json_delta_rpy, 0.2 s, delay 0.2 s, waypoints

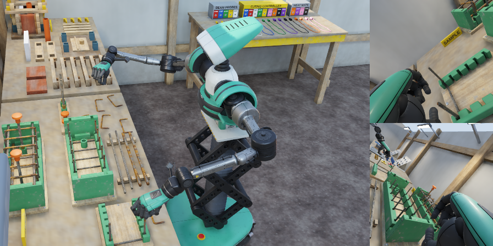R 578 -301 239, 25 51 -82, 37 73 57, 9, tips 18 30 106, 18 64 108, 6 43 74, -10 40 66, -21 39 60. L 495 566 152, 19 3 -98, -98 -7 -19, 15, tips 17 -25 106, 17 -68 108, 6 -43 74, -10 -40 66, -21 -39 59. Base. Camera 696 1618 1284, -25 -80 -55, -97 25 7

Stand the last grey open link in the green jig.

{"right": {"position": {"x": -0.3, "y": 0.1, "z": -0.4}, "rotation": {"roll": -0.3, "pitch": 0.0, "yaw": 0.0}, "thumb": {"thumb_x": 0.0, "thumb_y": 0.2, "thumb_z": -0.1}, "index": {"index_x": 0.1, "index_y": 0.0, "index_z": -0.5}, "middle": {"middle_x": 0.6, "middle_y": 0.1, "middle_z": 0.1}, "ring": {"ring_x": -0.1, "ring_y": 0.1, "ring_z": -0.1}, "little": {"little_x": -0.2, "little_y": -0.8, "little_z": 0.0}}, "left": {"position": {"x": -1.2, "y": -4.8, "z": -10.0}, "grip": 0.08, "thumb": {"thumb_x": 1.0, "thumb_y": -5.0, "thumb_z": 0.0}, "index": {"index_x": 1.0, "index_y": 5.3, "index_z": 0.0}, "middle": {"middle_x": 0.0, "middle_y": 0.0, "middle_z": -0.1}, "ring": {"ring_x": 0.0, "ring_y": 0.1, "ring_z": -0.1}, "little": {"little_x": 0.2, "little_y": -0.1, "little_z": 0.0}}, "base": {"forward": 0.1, "left": -0.2, "turn_left": 0.0}}
